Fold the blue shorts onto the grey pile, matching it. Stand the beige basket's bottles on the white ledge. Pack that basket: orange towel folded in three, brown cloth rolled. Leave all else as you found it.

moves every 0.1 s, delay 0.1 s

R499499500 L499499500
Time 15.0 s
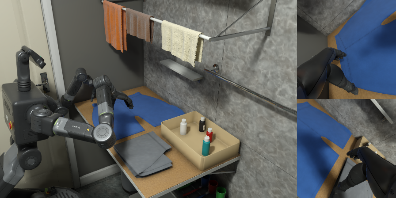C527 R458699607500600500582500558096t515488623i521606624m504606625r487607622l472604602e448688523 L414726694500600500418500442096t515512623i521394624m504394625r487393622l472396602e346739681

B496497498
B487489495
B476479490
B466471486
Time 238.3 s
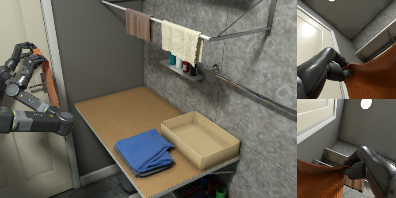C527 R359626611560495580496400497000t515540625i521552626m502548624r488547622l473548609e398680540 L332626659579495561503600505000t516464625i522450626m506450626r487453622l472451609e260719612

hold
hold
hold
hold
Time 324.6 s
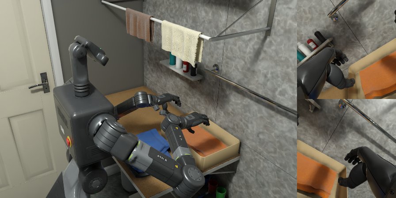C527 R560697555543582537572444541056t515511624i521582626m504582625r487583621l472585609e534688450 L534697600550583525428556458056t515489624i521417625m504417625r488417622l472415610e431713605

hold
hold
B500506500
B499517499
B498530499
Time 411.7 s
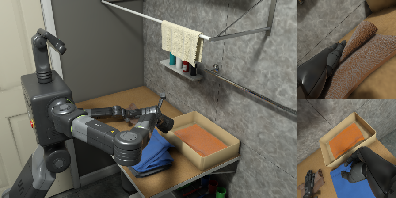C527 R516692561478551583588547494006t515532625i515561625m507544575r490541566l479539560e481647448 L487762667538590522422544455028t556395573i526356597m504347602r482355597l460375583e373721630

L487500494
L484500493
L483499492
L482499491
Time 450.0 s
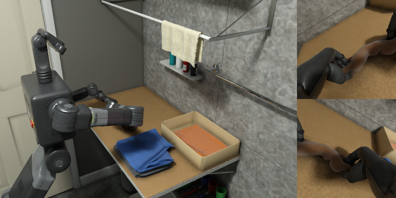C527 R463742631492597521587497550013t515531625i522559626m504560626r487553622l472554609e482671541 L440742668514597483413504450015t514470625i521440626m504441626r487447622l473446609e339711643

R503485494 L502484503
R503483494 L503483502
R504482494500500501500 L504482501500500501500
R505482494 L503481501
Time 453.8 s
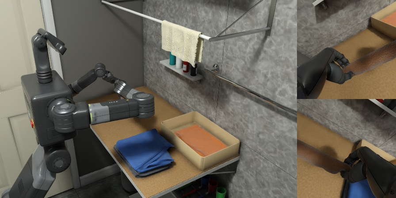C527 R484708621496598521586492550013t515531625i521559626m504560626r487553622l472554609e493650525 L458708666516598486414507450014t514470625i521440625m504441626r487447622l473446609e361704655

R522492483501500495500 L521491485504499496500
R522492482502500495500 L522492483503499497500
R523493481502501496500 L522492482503500497500
R524494480501501496500 L523493480503500497500
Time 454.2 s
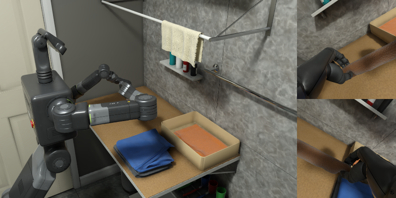C527 R495705613503597524586485549013t515531625i521559626m504560626r487553622l472554609e496648515 L468705659522597491414514450014t515470625i521440625m504441626r487447622l473446609e372705653

R523494479501500496500 L523494479503500496500
R523495479501500496500 L523495479503500496500
R522496479501500496500 L522496479503500497500
R521496479501500496500 L521496479503500497500
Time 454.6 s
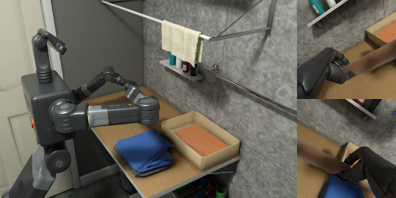C527 R503703606508597525585481549013t515531625i521559626m504560626r487553622l472554609e498647507 L477703652526597495415520451014t515470625i521440626m504441626r487447622l473446609e378706650

R520496479501500496500 L520497479503499497500
R520497480501500496500 L519497480502499497500
R519498481501501497500 L519497480502500497500
R518499481501501497500 L519498480502500498500
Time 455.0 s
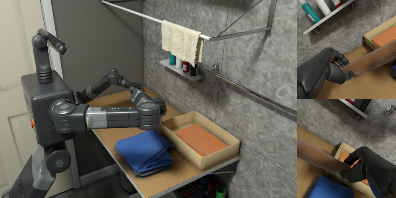C527 R512702598513596526584475549013t515531625i521559626m504560626r487553622l472554609e498647498 L486702644529596498416525451014t515470625i521440626m504441626r487447622l473446609e387707645

R516499482501500497500 L517498482502500498500
R510499488 L510499488
L503499495
hold
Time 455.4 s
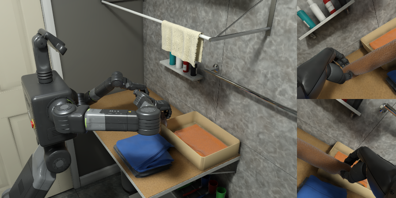C527 R518702593516595527583472548013t515531625i521559626m504560626r487553622l472554609e498647490 L493702638531595500417527452014t515470625i521440626m504441626r487447622l473446609e393707641

hold
hold
hold
hold
hold
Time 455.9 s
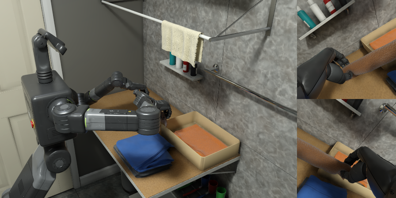C527 R518702593516595527583472548013t515531625i521559626m504560626r487553622l472554609e498647490 L492702638531595500417527452014t515470625i521440626m504441626r487447622l473446609e393707641

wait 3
B503494500
B508482500
B514470500
L504499495501500500500 B519460500
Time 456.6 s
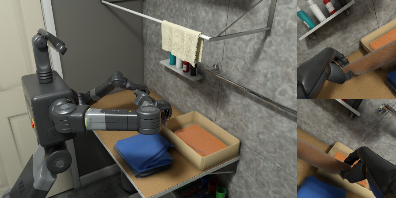C527 R521702591516595527583472548013t515531625i521559626m504560626r487553622l472554609e504647486 L495702636532595500417528452014t515470625i521440626m504441626r487447622l473446609e400707636

B523452500
R502500499 L502500498 B525447501
B526444501
B525445501
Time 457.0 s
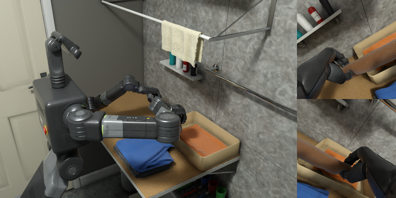C527 R540702578516595527583473548013t515531625i521559626m504560626r487553622l472554609e519647475 L514702623531595500417528452014t515470625i521440626m504441626r487447622l473446609e414707626

B523450500
B521455500
B517464500
B512475500
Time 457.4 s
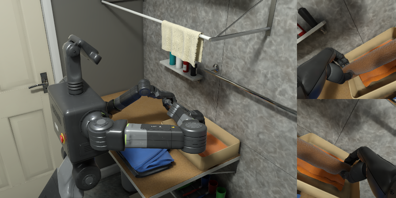C527 R560702564516595527583473548013t515531625i521559626m504560626r487553622l472554609e539647461 L534702609531595501417528452014t515470625i521440626m504441626r487447622l473446609e434708612

B506488500
hold
hold
hold
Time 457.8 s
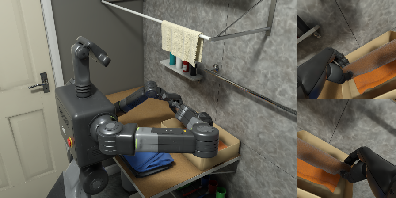C527 R566702560516595527583473548013t515531625i521559626m504560626r487553622l472554609e545647458 L540702605531595501417528452014t515470625i521440626m504441626r487447622l473446609e440708608

hold
hold
hold
hold
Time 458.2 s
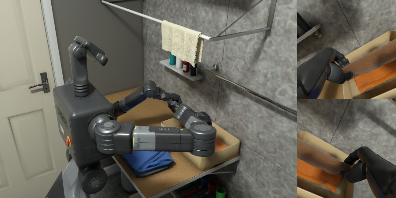C527 R566702560516595527583472548013t515531625i521559626m504560626r487553622l472554609e545647457 L540702605531595500417528452014t515470625i521440626m504441626r487447622l473446609e440708608

hold
hold
hold
R500504499 L500504499500500501500
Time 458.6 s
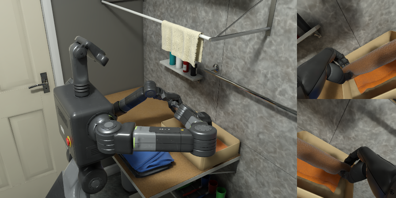C527 R566702560516595527583472548013t515531625i521559626m504560626r487553622l472554609e545647457 L540702605531595501417528452014t515470625i521440626m504441626r487447622l473446609e440708608

R501509499499500501500 L501509499
R501512498 L501512498499500501500
R501511499499500502500 L501512499499500502500
R502512499499500502500 L502512499
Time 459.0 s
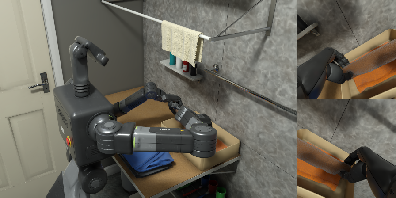C527 R566705560515595526583474549013t515531625i521559626m504560626r487553622l472554609e545648458 L540705605530595500417526452014t515470625i521440626m504441626r487447622l473446609e440708607

R502512499498500501500 L502511499500500502500
R502513499498501501500 L502513500499500502500
R502513500 L503513501499500502500
R503514500499500502500 L503514501499500502500
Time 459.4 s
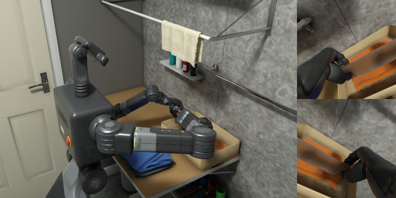C527 R567711559513596524584477549013t515531625i521559626m504560626r487553622l472554609e545651459 L541711605527596499416523451014t515470625i521440626m504441626r487447622l473446609e440709606

R503514501498500502500 L503514500499500502500
R503514501498500502500 L503514501499500502500
R504515501498500502500 L503515502500500502500
R504515502 L504516502500500503500
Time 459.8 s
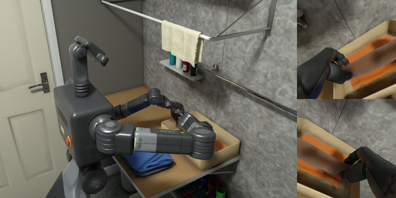C527 R569718560509597521585481549013t515531625i521559626m504560626r487553622l472554609e545654461 L543718605524597497415519451014t515470625i521440625m504441626r487447622l473446609e440710604

R505515502498501501500 L505516502499499503500
R506515503498501502500 L506515503499499502500
R507515503498500502500 L506514503500500502500
R507513504498500502500 L507512504500500502500
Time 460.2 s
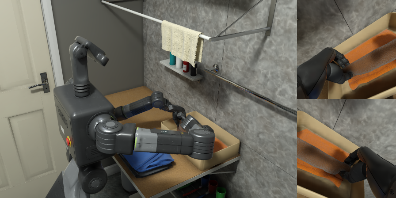C527 R571724561507598519586484549013t515531625i521559626m504560626r487553622l472554609e545656464 L545724606520598496415516450014t515470625i521440625m504441626r487447622l473446609e441710603

R508511505 L508511505499500502500
R509509506499500501500 L510509506499500502500
R510508506499500501500t500504499 L511508507
R511507506499500501500 L511508506499500501500
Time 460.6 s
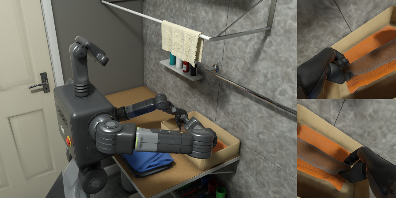C527 R575730563505598517586487550013t515531625i521559626m504559626r487552622l472554609e545658468 L549730608517598496414512451014t515470625i521441625m504442625r487447622l473446609e444709602

R511507507 L510508506499500501500
R510507506500500501500 L510506506
R509506506500500501500 L509506505500500501500
R508506505 L508506505
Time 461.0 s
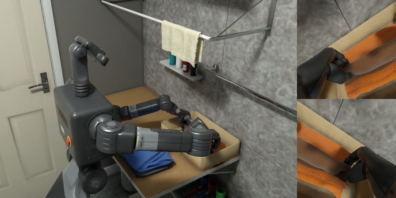C527 R580733566503599516586489550014t515530625i521559626m504559626r487552622l472554609e544660473 L554734611515599494414510451014t515470625i521441625m504442625r487447622l473446609e448707602

R508506505499500501500 L508507505500500501500
R506508504 L507507504
R505507504 L506506503
R503504502 L502504501
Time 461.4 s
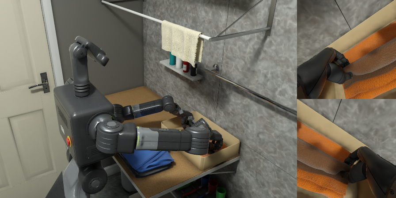C527 R583737568501599515586492550014t515530625i521559626m504559626r487552622l472554609e544661477 L557737613514599494413509451014t515470625i521441625m504442625r487447622l473446609e452705601

L500501500
hold
hold
Rt500503500i500500499m500501500r500502500l500502500 L499500500t500497499i500499500m500499500r500498501l499498500
R499500500t500494500i500510500m500510500r500509501l498512502 Lt500506500i500490501m500490501r500487502l499490501
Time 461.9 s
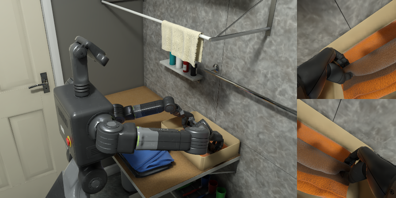C527 R584738569501599515586491550014t515530625i521559626m504559626r487552622l472554609e543662478 L558738613514599494414509451014t515470625i521441625m504442625r487447622l473446609e452705600

Rt500485500i500520500m500515500r500526501l499524501 Lt500515499i500481500m500484500r500476501l499477501
Rt500482499i500521500m500519499r500528500l500526500 Lt500517499i499481499m500482499r500473499l501474500
Rt500484498m500514499r501521499 Lt500516499i500486499m500487499r501482498l501480499
Rt500492499m500509499l502509498 Lt500508500m500491500l501490498
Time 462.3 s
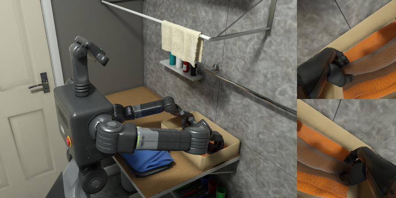C527 R584738569501599515586491550047t515516625i521579626m504576626r487578623l471579611e543662478 L558738613514599494414509451046t515485625i521422625m504424625r487422622l472422611e452705600

Rt500498500 Lt500502500l500496499
Lr500499500
Rl500501500
hold
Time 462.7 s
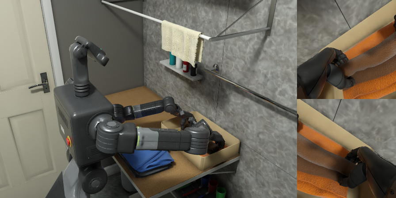C527 R584738569501599515586491550056t515511624i521582626m504582625r488583622l473585609e543662478 L558738613514599494414509451056t515489624i521418625m504418626r488417622l472415609e452705600

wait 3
R499498499 L499498500
hold
R499498500
R499498500 L499498499
hold
L499498500
R499498500 L499498500
R499497500 L499497500
R499496500 L499496500
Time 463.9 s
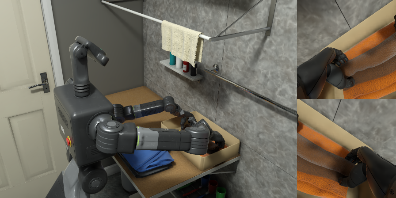C527 R584738569501599515586491550056t515511624i521582626m504582625r488583622l473585609e543662478 L558738613514599494414509451056t515489624i521418625m504418626r488417622l472415609e452705601

R499495499 L499495500
R499493499 L499494500
R499492500 L499492499
R499490500 L499490499
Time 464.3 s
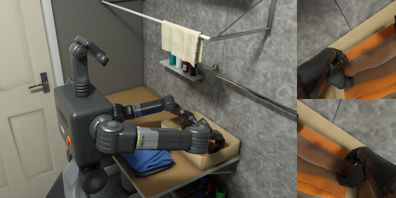C527 R584736569501599515586491550056t515511625i521582626m504582625r488583622l473585609e544661477 L558736613514599494414509451056t515489624i521418625m504418626r488417622l472415609e452704601

R499488500 L499488500
R499486499 L499486500
R498485499 L499484500
R498482499 L498482499
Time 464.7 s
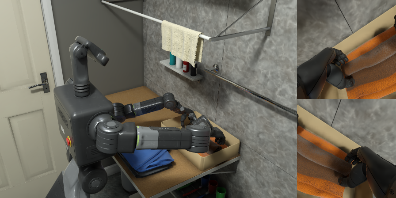C527 R584732568501599515586491550056t515511625i521582626m504582625r488583622l473585609e544659477 L558731613514599494414509451056t515489624i521418625m504418626r488417622l472415609e453704601

R497480499 L497481499e502492509
R496480498 L496480498e501490511
R496479498 L496479498499500500500e502491508
R496479498 L497479498e503494504
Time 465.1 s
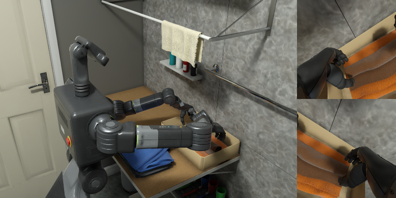C527 R583723568502599515586491550056t515511625i521582626m504582625r488583622l473585609e545654474 L557723613514599494414509451056t515489624i521418625m504418626r488417622l472415609e453700605

R497480499 L497481498e504495503
R497483499 L497482498
R498487499 L498487499
R498493499 L498493499
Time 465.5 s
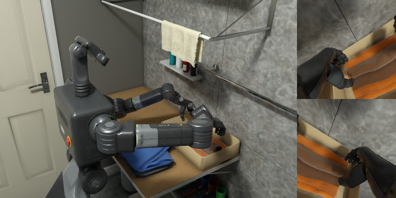C527 R582716568501599515586491550056t515511625i521582626m504582625r488583622l473585609e545650472 L556716612514599494414509450056t515489624i521418625m504418626r488417622l472415609e454699606

hold
L499499500
hold
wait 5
R499500504501499500500t500506500i500495500m500495501r500495500l500495500e500499506 L503500498500501500500t500494500i500506500m500506500r500506500l500506500
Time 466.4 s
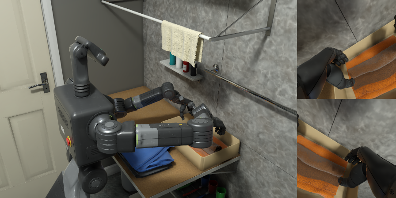C527 R582716567501599515586491550056t515511625i521582626m504582625r488583622l473585609e545650472 L556716612514599494414509450056t515489624i521418625m504418626r488417622l472415609e455698606

R500502507501498501500t500511500i500489500m500489501r500489500l500489500 L506502497499502500500t500488500i500511500m500512500r500511500l500511500
R501503508501497501500t500512500i500488500m500488500r500488500l500489500 L508503496498503499500t500488500i500512500m500513500r500512500l500512500
R501504508501497501500t500511500i500487500m500487500r500488500l500489500 L508504497498503499500t500489500i500512500m500513500r500512500l500512500
R501505509501496501500t500510500i500487500m500487500r500487500l500489500 L508504497499503499500t500490500i500511500m500513499r500512500l500512500
